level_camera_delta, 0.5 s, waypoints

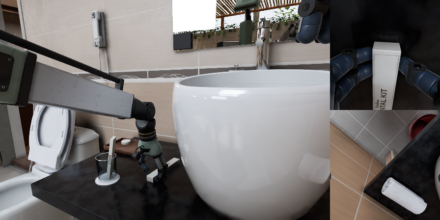R 159 -37 123, 0 100 0, -25 0 97, 126, tips 0 -75 146, 12 74 147, -12 74 147. L -54 364 681, 8 99 11, -82 0 57, 27, tips 0 23 145, 12 -21 146, -12 -21 146. Camera 382, -1 18 98, 100 3 0

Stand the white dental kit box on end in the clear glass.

R500500500500500500500 L500462501500500500484t500491497i500505498m500506498
